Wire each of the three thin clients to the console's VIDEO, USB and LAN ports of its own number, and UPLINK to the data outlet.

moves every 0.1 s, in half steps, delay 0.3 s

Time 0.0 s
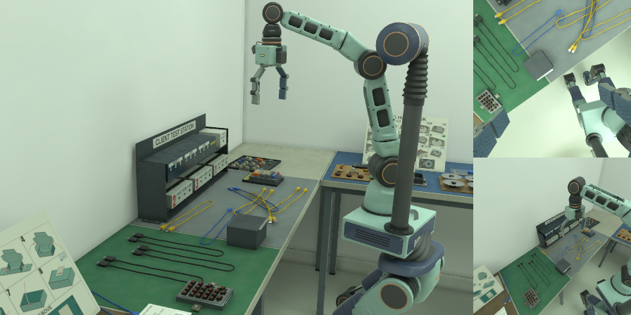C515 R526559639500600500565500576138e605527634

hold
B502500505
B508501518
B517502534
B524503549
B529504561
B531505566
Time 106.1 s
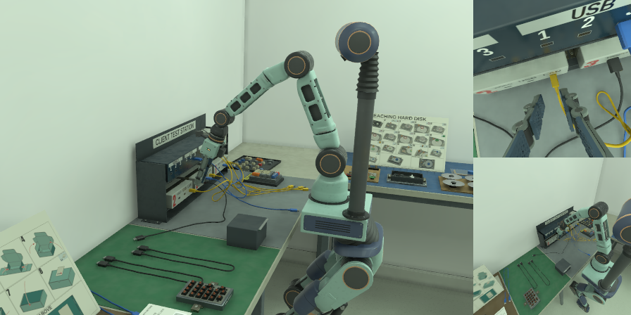C515 R464649705466593513534499594030e554531670

B499501500
B497505500
B495509500
B492514500
B489519500
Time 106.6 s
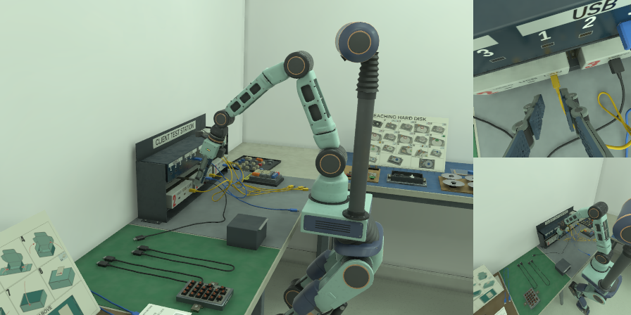C515 R464649705465593513534500594030e554531670

B487523500
B485526500
B483529500
B482532500
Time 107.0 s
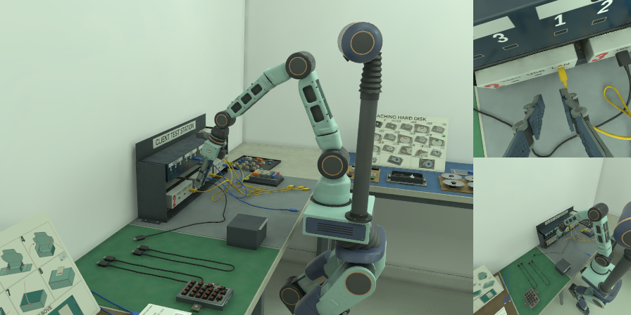C515 R465649698465593513534500594030e555531664

B481534500
B480536500
B479537500
B478537500
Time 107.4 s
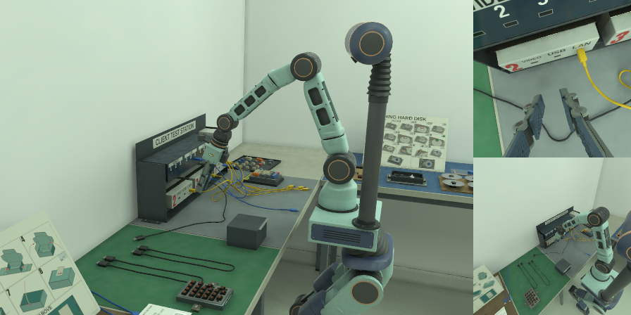C515 R468649684465593513534500594030e557531649

B478537500
B479537500
B480535500
B481534500
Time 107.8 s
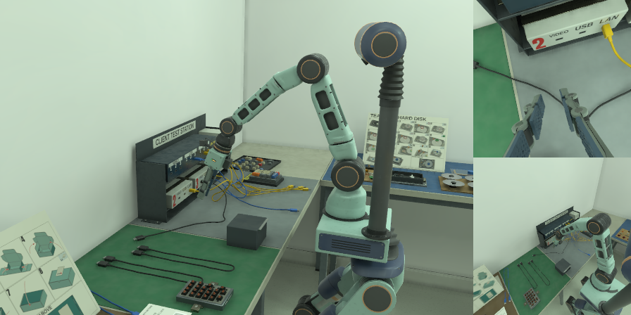C515 R471649666465593513534500594030e560531631

B483530500
B484528500
B486524500
B488520500
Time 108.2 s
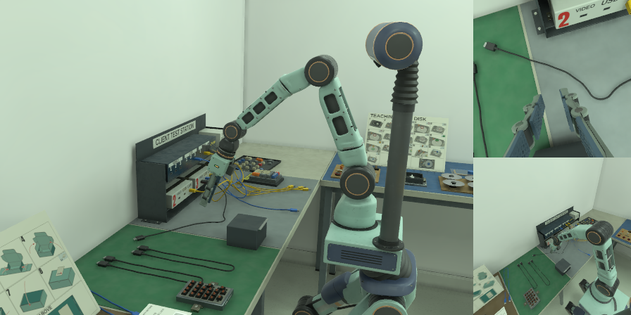C515 R474649648465593513534500594030e564531614

B491516500
B493512500
B496507500
B498503500
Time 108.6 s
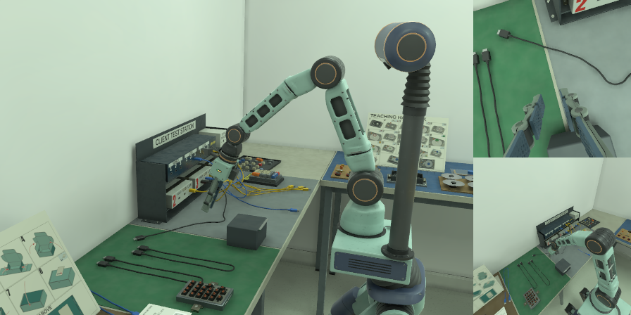C515 R476649636465593513534500594030e566531602

B501504500
B502510500
B503517500
B503524500
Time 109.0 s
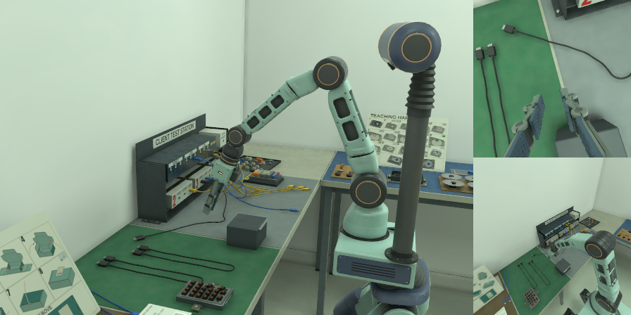C515 R477649632465593513534500594030e567531597

B503529500
B504532500
B505533500
B505534500
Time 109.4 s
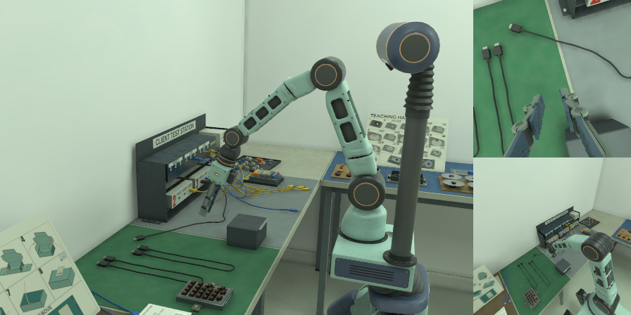C515 R474649627465593513534500594030e563531592

B505534500
B504532500
B504528500
B503523500
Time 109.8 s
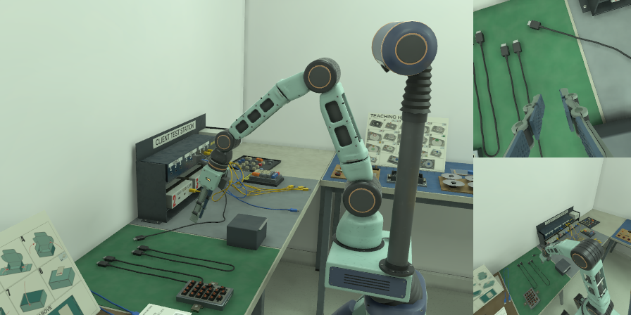C515 R467649614465593513534500594030e557531579

B503517500
B502511500
hold
hold
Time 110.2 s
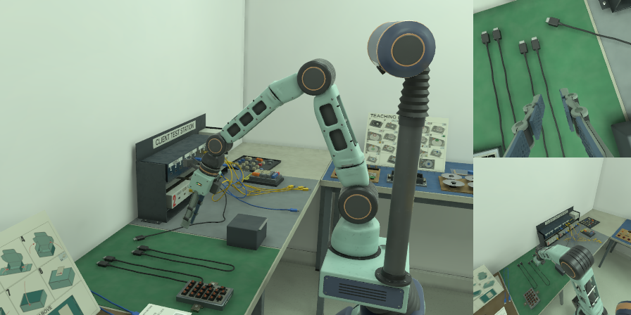C515 R461649602465593513534500594030e551531568

hold
R487504504 B500501500
R470508509
R457514514
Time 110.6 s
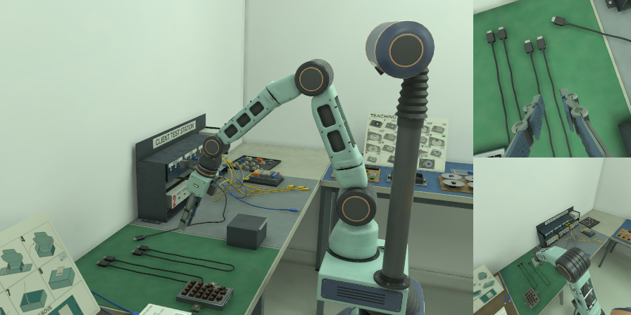C515 R460649600465593513534500594030e549531565

R453514516
R461514514
R472510510
R478508507
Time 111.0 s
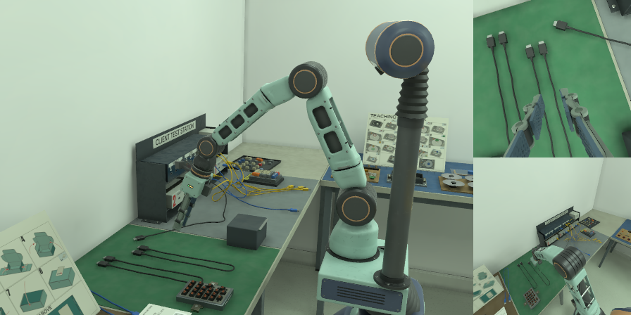C515 R454651602465593513534500594030e544533567

R473508509
R457516514
R437526521
R421536527
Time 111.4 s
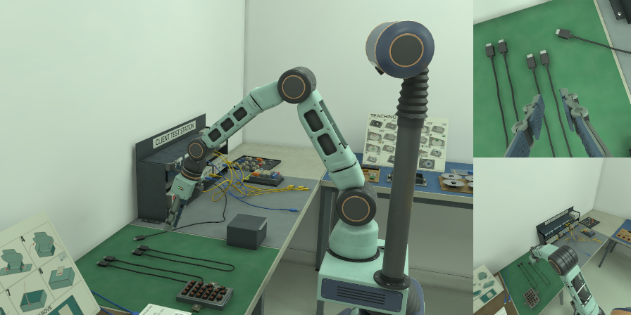C515 R447653604465593513534500594030e538537569

R417540529
R437536521
R462526512
R485510503
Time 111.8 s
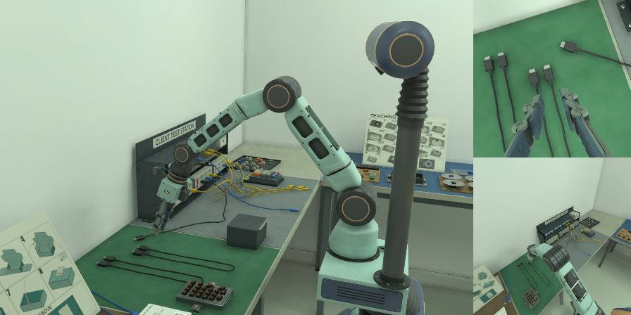C515 R435659609466593513534500594030e527545573

R496504500
hold
hold
R500510500
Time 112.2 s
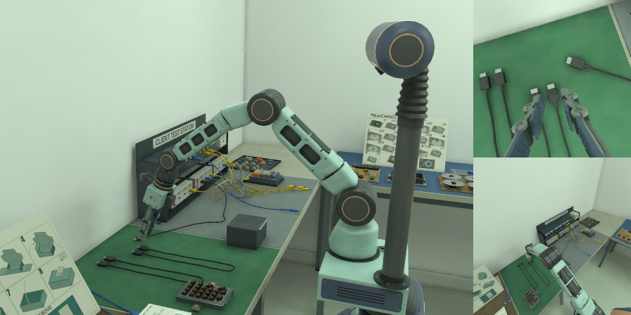C515 R425665612466593513534500594030e519553575

R502522501
R503534499500498500500
R501536498
R501532498
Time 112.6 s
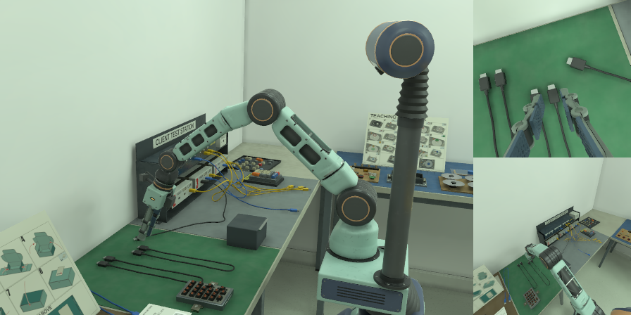C515 R425665612465593513534500594030e519553575

R500526500
R500520500
R500516500
R500508500
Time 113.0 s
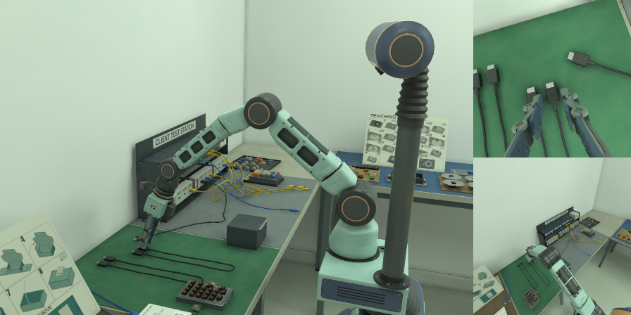C515 R425672611465593512533500594030e517556577

R500504500500500500470
hold
hold
hold
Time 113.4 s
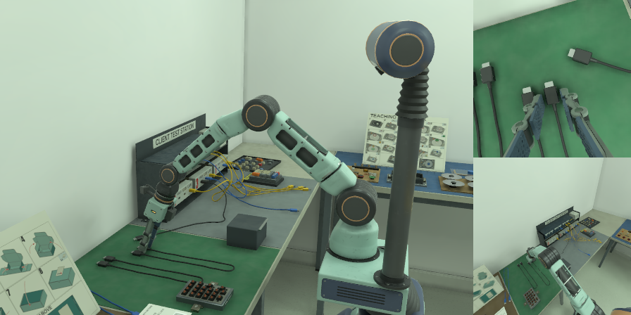C515 R425676611465593513533500594030e515557577

hold
hold
hold
hold
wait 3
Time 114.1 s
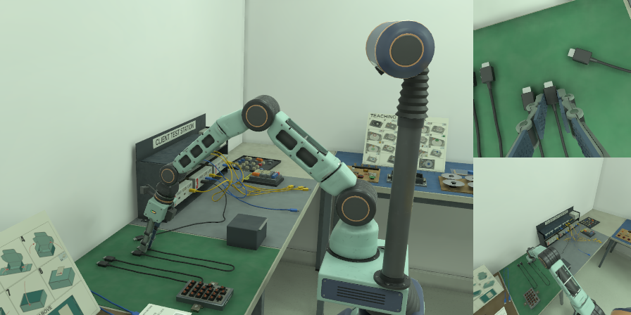C515 R425676611465593513533500594020e515557577

hold
R503490506
R510476519
R524462546
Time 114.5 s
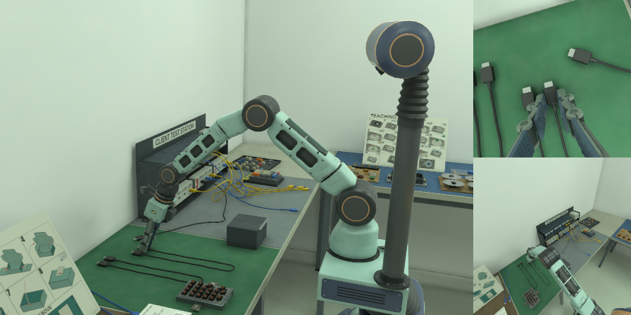C515 R425676611465593513533500594020e515558577

R537456571
R546458589
R553464602
R551472601
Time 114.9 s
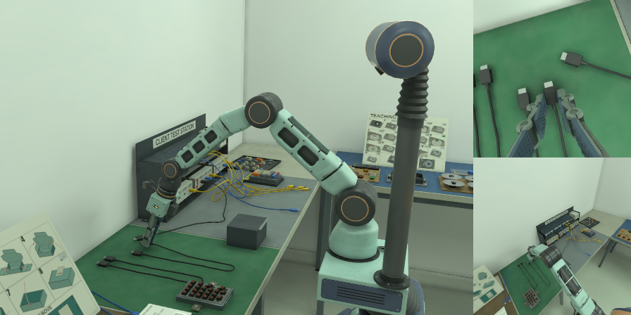C515 R428671616465593513534500594020e519555579

R546478594
R536484575
R529490558
R530490565
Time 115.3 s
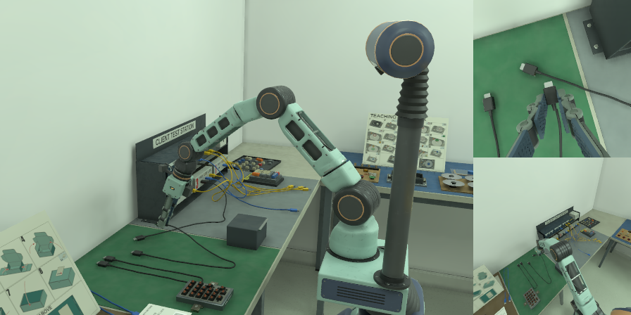C515 R439663637465593512533500594020e528551590

R536488582
R543488603499502502500
R542488610
R536494604
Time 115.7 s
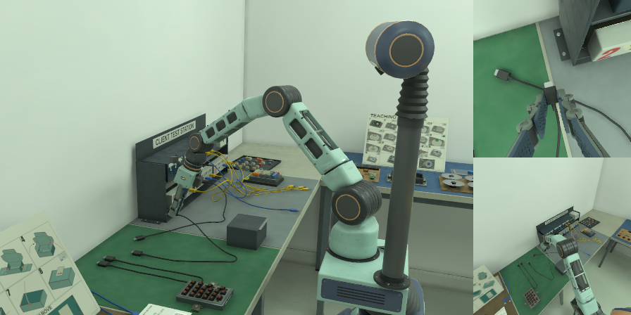C515 R446660652465593512533500594020e533552598

R525498592502500501500
R509504565
R495504540
R493504519
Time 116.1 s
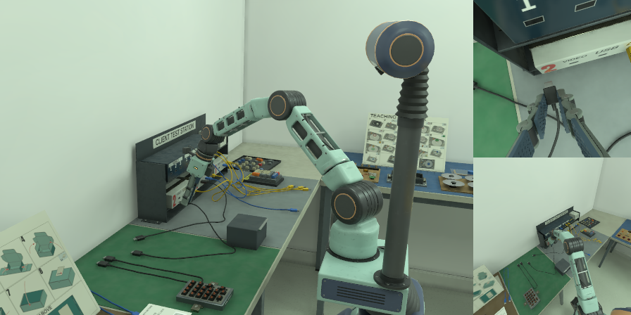C515 R455658675465593512534501594020e537558609

hold
R500500500
hold
hold
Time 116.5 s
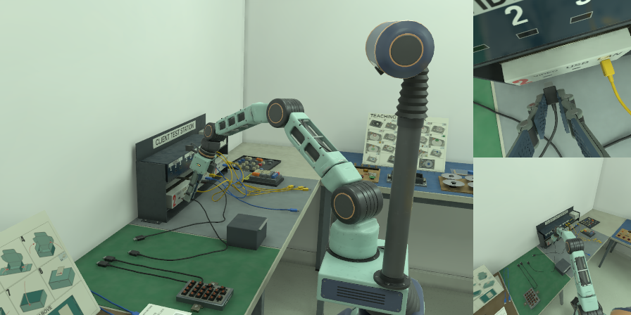C515 R456659685464593512534501594020e537564615

hold
hold
R496500503
R491500504501500498500
R488502505
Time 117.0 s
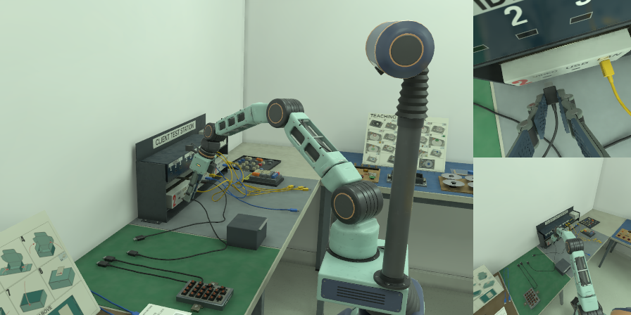C515 R456659685464592513534500594020e537564615

R489502503
R491500504
R491498504
R489500503
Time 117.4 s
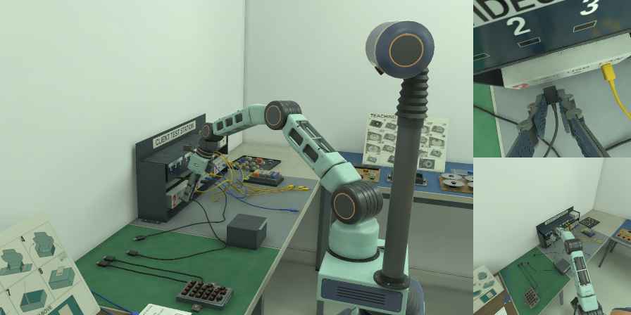C515 R454659685465593513534500594020e535566615

R487500504
R485500503
R481500506
R480498508
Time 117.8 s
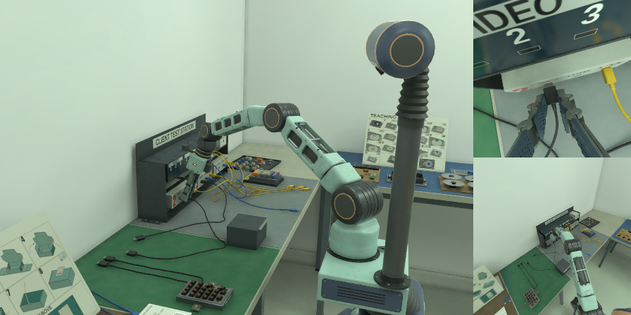C515 R453659686466593513534500594020e534568615

R478498509
R475498509
R476498508
hold
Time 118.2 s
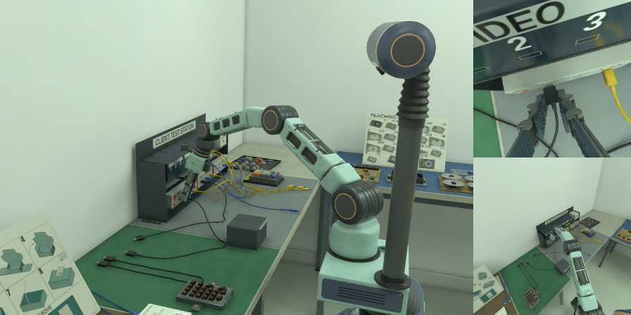C515 R451659686467594512534500594020e532571616

hold
R492500503
R503500499
R505500498
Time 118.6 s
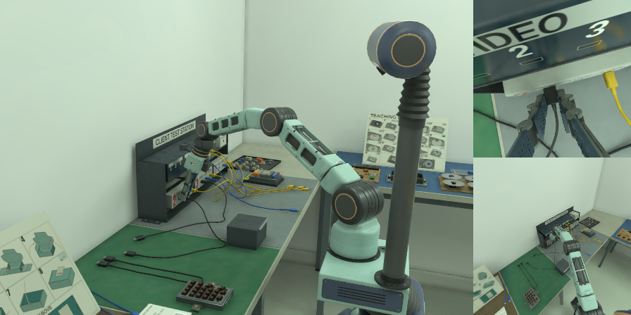C515 R451659686467594512534500594020e532571616

hold
hold
R504500497498498499510
R504500497498498499509
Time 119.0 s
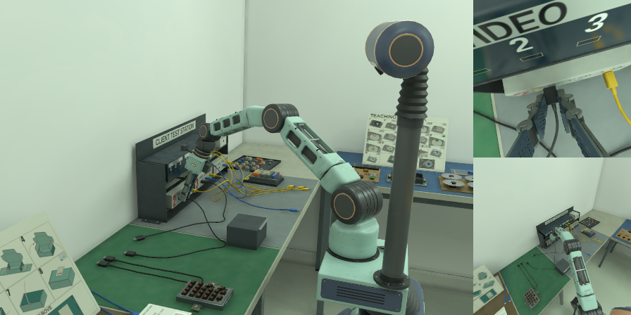C515 R451659686465593513534499594020e533568615

R503498499500500500500
hold
R501498498
R507490495
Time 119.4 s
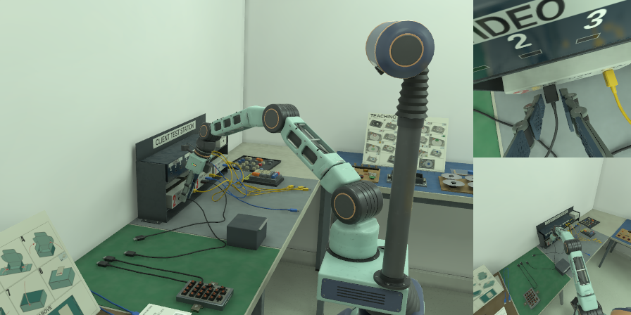C515 R452659686465593512533500594029e534569616

R514480487500498500500
R515476463500492500500
R510480438498484499496
R500486408499472497500
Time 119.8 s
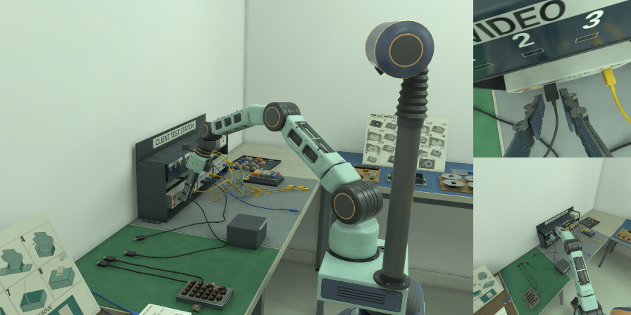C515 R453657685465593513534500594029e534567615

R494494386499460497500
R487498372499448497500
R487500372499442497500
R486504371499438497500
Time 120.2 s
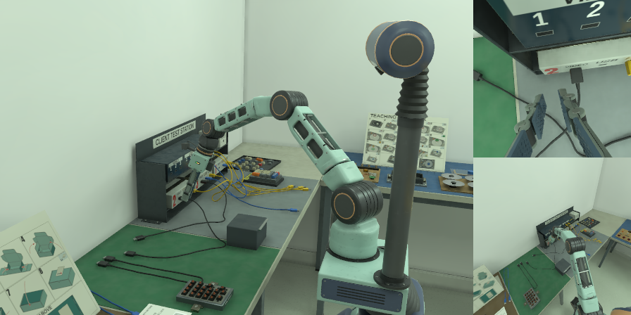C515 R454654670464593507518500598025e539557610

R485504373499436497500
R485506377499436497500
R483504381499434497500
R485504386499434497500
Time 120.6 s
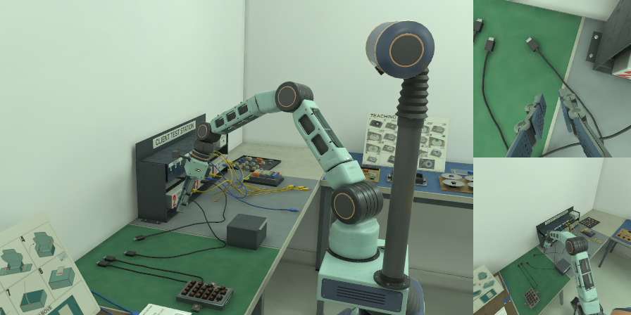C515 R451654642466594492475499597025e542551605

R484506388499434497500
R485508391501436498500
R484508388501434498500
R485506391501436498500
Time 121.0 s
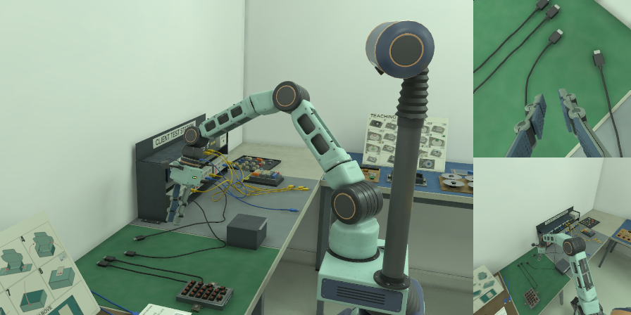C515 R447655616475594478432499573025e540551603

R485506391501436498500
R483508390501434498500
R483508390503436499500
R482510387502436501500
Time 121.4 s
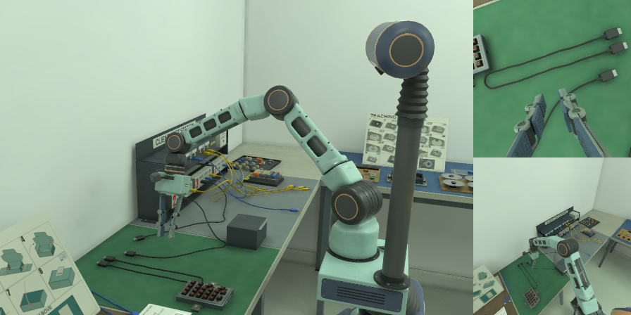C515 R444657592489595470406500533025e532554600

R484508383502436501500
R481510380502436501500
R479512374502436501500
R478512376502440501500
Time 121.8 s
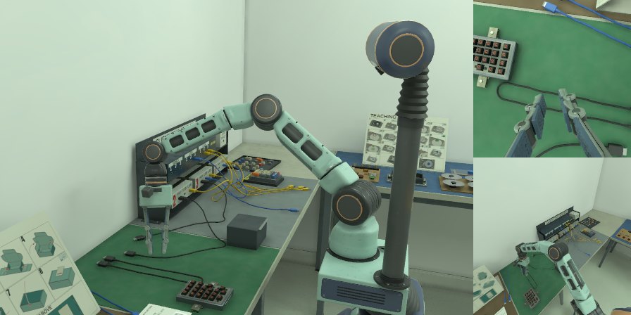C515 R440658568505595470401500484025e521560593

R479514374502444501500
R480514382499452502500
R483516394499460502500
R488514424501474503500
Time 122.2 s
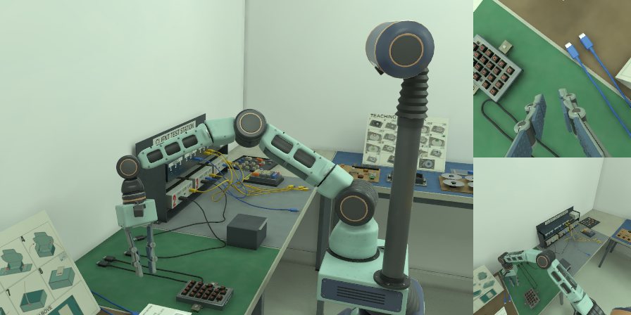C515 R436661541517596477419501441025e508569580

R492512451501486503500
R495504479499494502500
hold
R499500502
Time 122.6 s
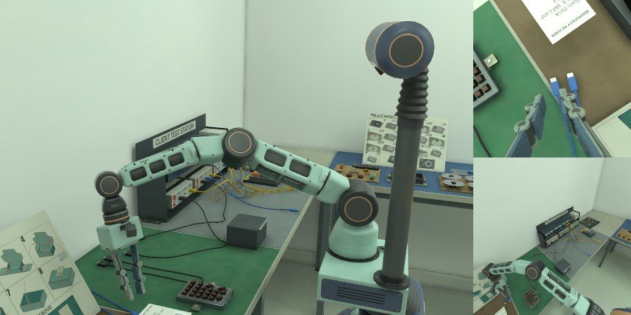C515 R433664521522596483437501422025e499579563

hold
hold
hold
hold
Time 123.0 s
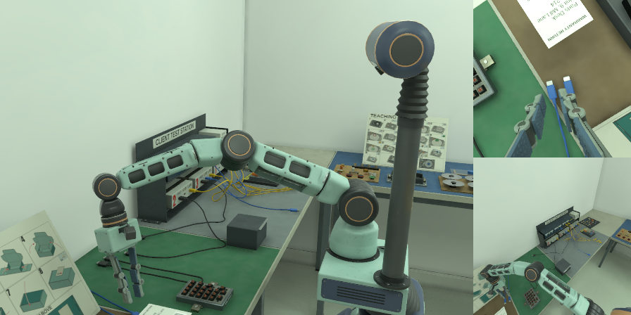C515 R432665519522596483439500421025e498581561

R499500502
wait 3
R502512501
R503524499
R504534500
R504538500
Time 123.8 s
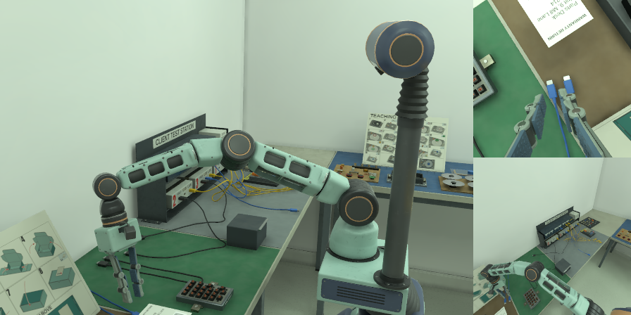C515 R432664519521596483439500421025e498581561

R503534499
R501528498
R501522498
R500516500
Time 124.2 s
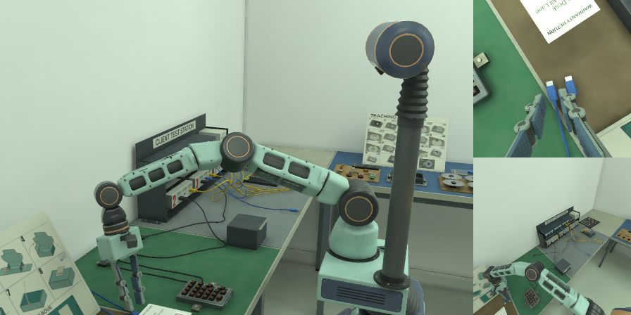C515 R433671519522596483439500421025e497583562

R500508500
R500504500500500500475
hold
hold
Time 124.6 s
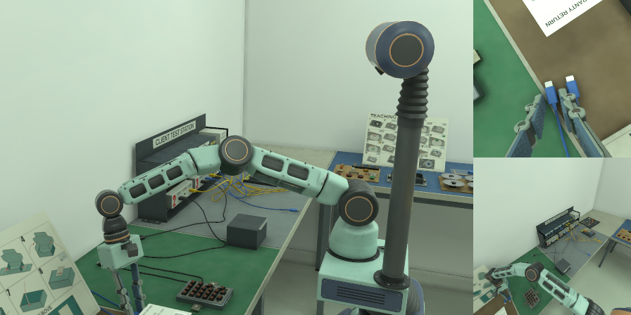C515 R433676519522596483439500421025e497585562

hold
hold
hold
hold
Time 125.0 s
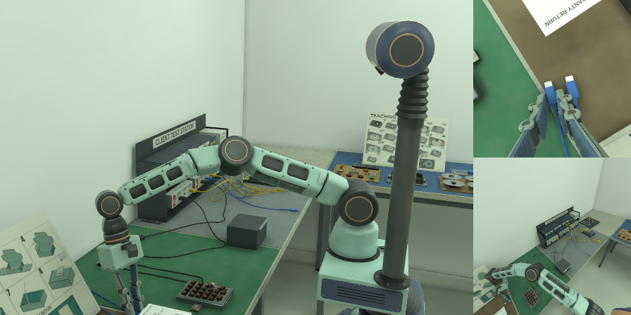C515 R433676519521596483439500421015e497585562

hold
R500486500
R502470501501504498500
R504450502500512500500
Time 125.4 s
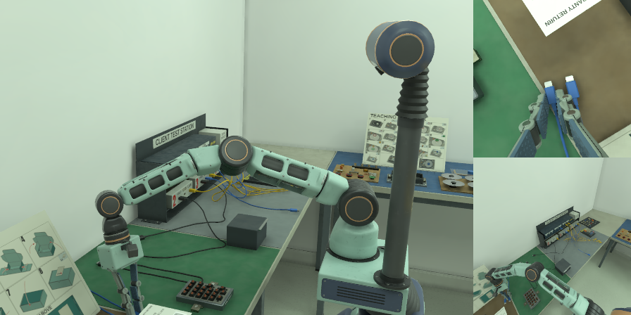C515 R433676519521596483439500421015e497585562

R508438506500520500500
R513424509500534500500
R517414511500548500500
R519412515498558499500
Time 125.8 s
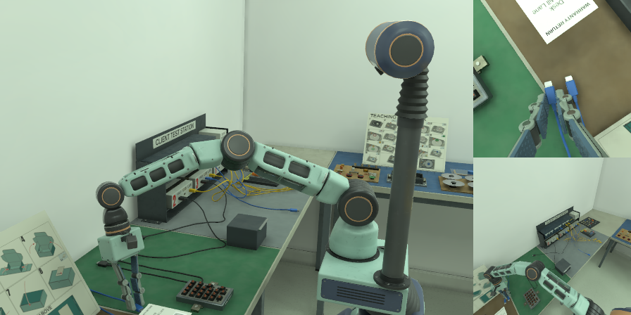C515 R433669520520596482434500425015e498581563

R521414520499562497500
R521426524499562497500
R520434526500562500500
R520438531500564500500
